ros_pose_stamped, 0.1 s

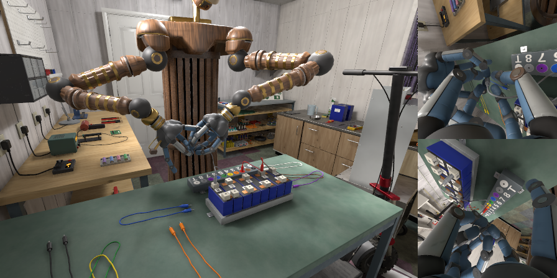R 444 -151 182, 11 70 -71, -98 19 3, 6, tips 0 -12 162, 116 0 177, 0 13 162, -116 0 177. L 445 -137 205, -10 -70 -71, -63 60 -50, 30, tips 0 25 179, 25 -1 179, 0 -24 179, -25 0 179. Base. Camera 1236 -364 529, -89 32 -33, 34 94 1
right_pose: {position: {x: 0.4437, y: -0.1507, z: 0.1819}, orientation: {x: -0.584, y: 0.716, z: 0.254, w: 0.285}}
right_gripper: {position: 0.0060}
right_thumb: {thumb_x: 0.0000, thumb_y: -0.0123, thumb_z: 0.1621}
right_index: {index_x: 0.1158, index_y: -0.0001, index_z: 0.1767}
right_middle: {middle_x: 0.0002, middle_y: 0.0133, middle_z: 0.1622}
right_ring: {ring_x: -0.1164, ring_y: 0.0000, ring_z: 0.1766}
left_pose: {position: {x: 0.4452, y: -0.1369, z: 0.2050}, orientation: {x: 0.291, y: -0.878, z: 0.340, w: 0.171}}
left_gripper: {position: 0.0298}
left_thumb: {thumb_x: 0.0000, thumb_y: 0.0251, thumb_z: 0.1785}
left_index: {index_x: 0.0246, index_y: -0.0005, index_z: 0.1793}
left_middle: {middle_x: 0.0000, middle_y: -0.0243, middle_z: 0.1788}
left_ring: {ring_x: -0.0246, ring_y: 0.0002, ring_z: 0.1791}
base: {forward: 0.0000, left: 0.0000, turn_left: 0.000}

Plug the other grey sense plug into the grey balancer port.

right_pose: {position: {x: 0.4444, y: -0.1502, z: 0.1822}, orientation: {x: -0.584, y: 0.716, z: 0.254, w: 0.285}}
right_gripper: {position: 0.0000}
right_thumb: {thumb_x: 0.0000, thumb_y: -0.0023, thumb_z: 0.1546}
right_index: {index_x: 0.1166, index_y: 0.0000, index_z: 0.1766}
right_middle: {middle_x: 0.0002, middle_y: -0.0024, middle_z: 0.1506}
left_pose: {position: {x: 0.4454, y: -0.1365, z: 0.2049}, orientation: {x: 0.291, y: -0.878, z: 0.340, w: 0.172}}
left_gripper: {position: 0.0299}
left_thumb: {thumb_x: 0.0000, thumb_y: 0.0252, thumb_z: 0.1785}
left_index: {index_x: 0.0245, index_y: -0.0005, index_z: 0.1794}
left_middle: {middle_x: -0.0003, middle_y: -0.0240, middle_z: 0.1782}
left_ring: {ring_x: -0.0253, ring_y: 0.0002, ring_z: 0.1784}
base: {forward: 0.0001, left: 0.0000, turn_left: 0.000}
